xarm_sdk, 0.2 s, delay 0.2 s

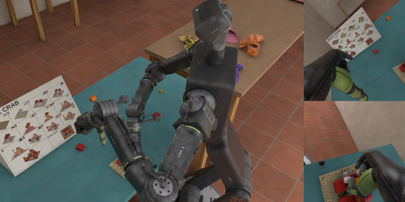R 276 141 65, 1 0 -100, -24 97 0, 14, tips 17 27 108, 17 67 108, 7 43 74, -10 40 66, -21 39 59. L 401 289 335, 0 0 -100, -90 44 0, 72, tips 15 12 123, 15 -105 124, 6 -44 74, -10 -40 66, -22 -40 59. Base. Camera 29 981 1164, 17 -74 -65, -97 -25 4
right.set_servo_cartesian([276.4, 141.1, 65.1, -179.8, 0.3, -166.1])
right.set_gripper_position(120)
right.move_thumb(17.4, 26.7, 108.1)
right.move_index(17.2, 67.1, 107.7)
right.move_middle(6.5, 43.5, 73.8)
right.move_ring(-9.7, 40.2, 65.9)
right.move_little(-21.1, 38.8, 59.2)
left.set_servo_cartesian([400.7, 288.6, 334.7, 179.9, -0.3, -116.0])
left.set_gripper_position(634)
left.move_thumb(15.4, 12.1, 123.1)
left.move_index(15.2, -105.4, 123.7)
left.move_middle(6.2, -43.6, 74.1)
left.move_ring(-10.0, -40.2, 65.7)
left.move_little(-21.6, -39.6, 59.3)
base.move(0.0, 0.0, 0.0)

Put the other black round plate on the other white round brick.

right.set_servo_cartesian([276.5, 139.3, 78.6, -179.9, 0.3, -166.1])
right.set_gripper_position(130)
right.move_thumb(16.5, 26.0, 107.0)
right.move_index(17.1, 67.1, 107.6)
right.move_middle(6.5, 43.5, 73.9)
right.move_ring(-9.8, 40.8, 65.4)
right.move_little(-21.1, 39.1, 58.8)
left.set_servo_cartesian([400.8, 288.5, 334.7, 179.9, -0.3, -116.0])
left.set_gripper_position(632)
left.move_index(15.4, -105.1, 124.3)
left.move_middle(6.0, -43.7, 74.5)
left.move_ring(-10.0, -40.2, 65.8)
left.move_little(-21.4, -39.6, 59.3)
base.move(0.2, 0.0, 0.0)
